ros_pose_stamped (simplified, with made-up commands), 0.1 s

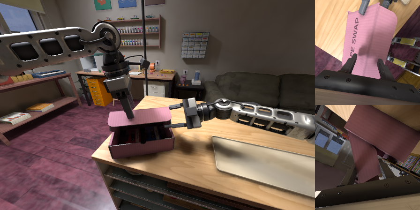R 469 -99 924, 23 94 -24, -72 -1 -70, 60. L 450 32 984, 0 -18 -98, -100 -1 1, 60. Base. Camera 129 -13 1168, 87 -13 -47, -15 -99 0
right_pose: {position: {x: 0.4688, y: -0.0994, z: 0.9237}, orientation: {x: -0.690, y: 0.380, z: 0.164, w: 0.594}}
right_gripper: {position: 0.0604}
left_pose: {position: {x: 0.4504, y: 0.0323, z: 0.9836}, orientation: {x: 0.709, y: -0.699, z: 0.061, w: 0.064}}
left_gripper: {position: 0.0599}
base: {forward: 0.0000, left: 0.0000, turn_left: 0.000}

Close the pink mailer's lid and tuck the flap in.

right_pose: {position: {x: 0.4695, y: -0.0995, z: 0.9242}, orientation: {x: -0.689, y: 0.386, z: 0.168, w: 0.590}}
right_gripper: {position: 0.0575}
left_pose: {position: {x: 0.4636, y: 0.0334, z: 0.9597}, orientation: {x: 0.710, y: -0.699, z: 0.061, w: 0.061}}
left_gripper: {position: 0.0598}
